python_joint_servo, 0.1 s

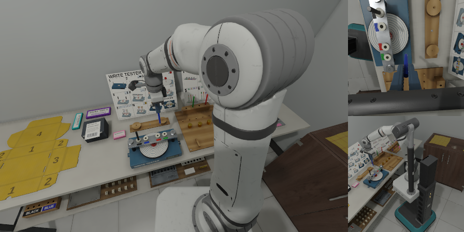R joints -30 12 108 -1 60 105, 460 225 1094, 0 -1 -100, 97 26 0, 8. Torso joints 514. Base. Camera 3 150 1544, 68 0 -74, 0 -100 0
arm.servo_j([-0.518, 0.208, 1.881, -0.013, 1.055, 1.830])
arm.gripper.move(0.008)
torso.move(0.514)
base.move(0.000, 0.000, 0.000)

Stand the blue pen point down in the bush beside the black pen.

arm.servo_j([-0.641, 0.151, 1.930, -0.004, 1.059, 1.950])
arm.gripper.move(0.006)
